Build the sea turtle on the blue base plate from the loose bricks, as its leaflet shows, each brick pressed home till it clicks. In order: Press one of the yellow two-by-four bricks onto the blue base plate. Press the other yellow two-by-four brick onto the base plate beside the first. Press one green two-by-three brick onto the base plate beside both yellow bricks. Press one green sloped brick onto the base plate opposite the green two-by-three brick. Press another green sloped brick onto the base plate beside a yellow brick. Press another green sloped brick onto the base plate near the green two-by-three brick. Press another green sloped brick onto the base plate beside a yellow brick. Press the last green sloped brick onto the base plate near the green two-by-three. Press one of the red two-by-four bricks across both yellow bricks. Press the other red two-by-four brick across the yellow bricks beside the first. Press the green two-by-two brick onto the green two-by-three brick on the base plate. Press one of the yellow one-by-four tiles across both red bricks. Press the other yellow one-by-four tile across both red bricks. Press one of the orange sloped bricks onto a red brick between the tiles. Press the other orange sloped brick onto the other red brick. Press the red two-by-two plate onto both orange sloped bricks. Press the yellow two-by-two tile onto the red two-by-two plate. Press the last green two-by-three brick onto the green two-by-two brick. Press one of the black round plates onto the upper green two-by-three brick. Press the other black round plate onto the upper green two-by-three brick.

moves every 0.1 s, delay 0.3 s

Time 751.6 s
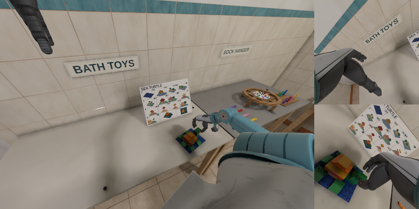C537 R567636362500600500443500582038t515520624i524573626m506573625e608582277 L437508316500600500563500423096t515512623i521394624m504394625e420503248

Rt500499501i499502500m500499500
Rt500492502i498510502m499491496
Rt500481501i496521501m499478480
Rt500474499i495527498m500473461
Rt500476497i494522496m500481457
Ri495512497m501493472
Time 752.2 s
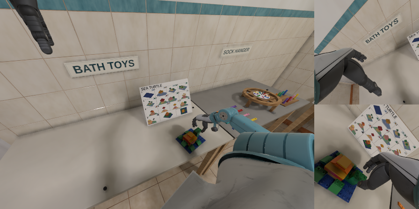C537 R567636362500600500443500582043t515516626i523580627m506567622e608582277 L437508316500600500563500423096t515512623i521394624m504394625e420503248

Rm501498490
Rm500500496
hold
Rt500499500
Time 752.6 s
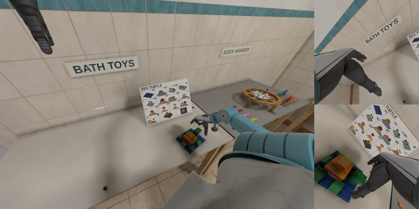C537 R567636362500600500443500582071t515489623i516606624m506543577e608582277 L437508316500600500563500423096t515512623i521394624m504394625e420503248

hold
hold
R496489499t500511502i499495502
R488477498t500512502i499489502
R470470493t500511501i500489501
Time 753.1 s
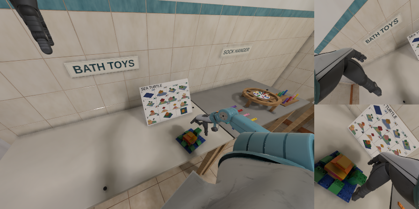C537 R567636362500600500443500582072t515487623i515606624m506543574e608582277 L437508316500600500563500423096t515512623i521394624m504394625e420503248

R453469489t500508499i500488497
R442475484t500509493i500490492
R437483481t500511487i500488485
R436489478t501511483i501489485
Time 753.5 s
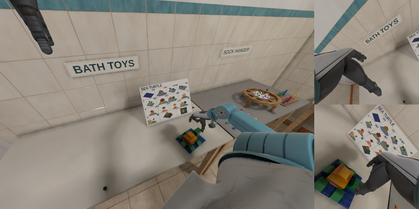C537 R558626360500600500444500583054t515500625i515594626m506543574e608581278 L437508316500600500563500423096t515512623i521394624m504394625e420503249

R437493476t501509488i502490491
R438496474t501511493i502490496
R438498473t501510498i501494499
R439501471499498501500t500504499i500495499
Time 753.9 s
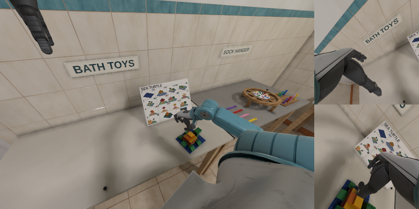C537 R531619352501600501444500583031t516514610i516577609m506543574e604583288 L437508316500600500563500423096t515512623i521394624m504394625e420503248

R439502468499496501500t500501500i500498500
R439503466499493500500
R440505465500490500500t500502500
R442507463500488501500t500500499i500498500
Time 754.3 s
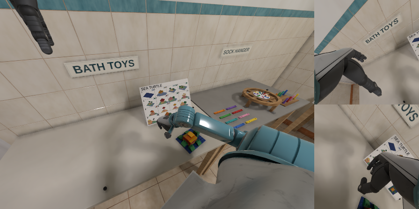C537 R504619340500600500443500582018t517523606i517569607m506543574e589590303 L437508316500600500563500423096t515512623i521394624m504394625e420503248

R444508462499487501500t501504499i501495499m500500498
R445510461499486500500t501500500i500499500m501500500
R447512459500485500500t500504500i500497499m500500499
R448514458500484501500t500500501i500502501m500500501
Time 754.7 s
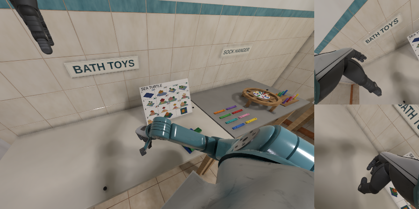C537 R478621324500600500431500572017t517524606i517568608m506543574e564603306 L437508316500600500563500423096t515512623i521394624m504394625e420503248

R450517458499483501500
R453522457499482501500t500499500
R457526458499482501500
R466531464500485501500
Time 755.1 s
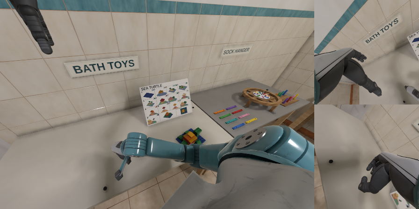C537 R455627306501600500416500555013t517526606i518566608m506543573e543608302 L437508316500600500563500423096t515512623i521394624m504394625e420503249

R476534473500489501500
R487529485499494501500
R496520494
R500511499499499500500
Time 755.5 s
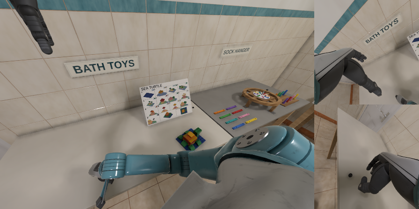C537 R438639290501600501406500533015t517526606i518568608m506543574e530610296 L437508316500600500563500423096t515512623i521394624m504394625e420503249

hold
hold
hold
R500500500
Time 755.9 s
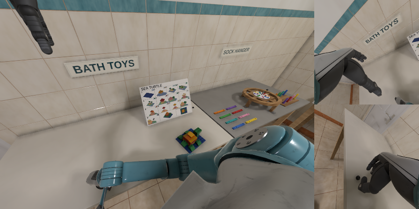C537 R436646287501600500404501529015t517526606i518568608m506543574e529611293 L437508316500600500563500423096t515512623i521394624m504394625e420503248

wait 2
R500508501500501500500
R499516501e502501500
R499520501
R500521501501500501500
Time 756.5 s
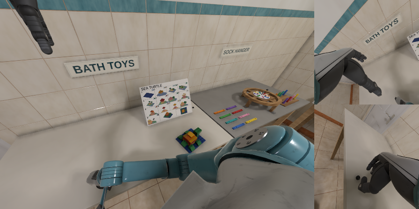C537 R436646287500600500404500529015t517526606i518568608m506543574e529611293 L437508316500600500563500423096t515512623i521394624m504394625e420503249

R500519500
R500515500
R500510500
R500507500
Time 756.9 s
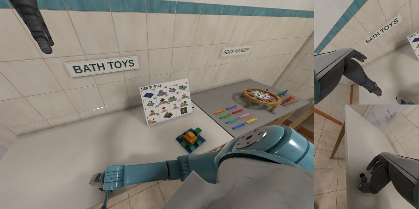C537 R435655287500600500405500530015t517526606i518568608m506543574e531611293 L437508316500600500563500423096t515512623i521394624m504394625e420503248

hold
Ri499501500
hold
hold
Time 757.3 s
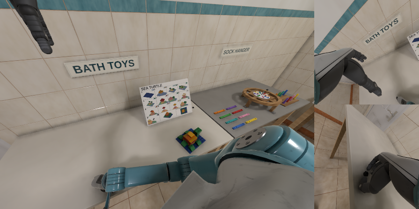C537 R435659288499600500405499530015t517526606i518567607m506543574e531612292 L437508316500600500563500423096t515512623i521394624m504394625e420503248

hold
Rt500502500i500498500
Rt500505500i500496500
hold
Ri500496501
Ri500496501
Rt500502500i500496500
Rt501502500i501495500
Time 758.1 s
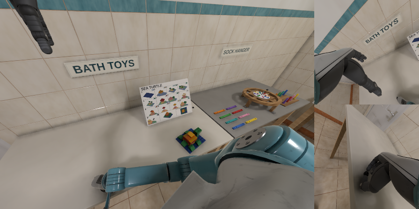C537 R435659287499600500405499530008t517530606i518564607m506543574e531612292 L437508316500600500563500423096t515512623i521394624m504394625e420503249

Rt501503500i501495500
Rt500499500i500500501
Rt500501499i500499499m500500499
Rt500503498i500498498m500500497
R500498500
